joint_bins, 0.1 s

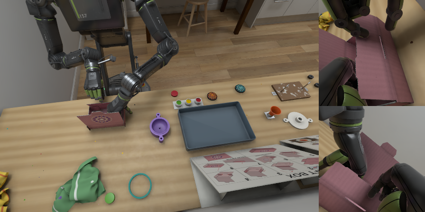R joints 17 11 -53 119 -30 -80 51, 451 -11 80, 46 2 -89, 89 4 46, 16, tips 15 22 125, 16 61 123, 6 43 74, -10 40 66, -21 39 59. L joints 47 26 -55 86 63 -65 -36, 519 63 18, 14 9 -99, -25 97 5, 64, tips 13 8 124, 16 -98 126, 6 -43 74, -10 -40 66, -22 -39 60. Torso joints 370. Base. Camera 920 207 749, -51 7 -86, 14 99 0

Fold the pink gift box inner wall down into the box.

128 128 128 125 127 130 129 64 128 128 128 127 129 128 128 128 128 128 128 128 128 128 128 128 128 128 128 128 128 128 128 128 128 128 128 128 128 128 128 128 128 128 128 128 128 128 128 128 128 128
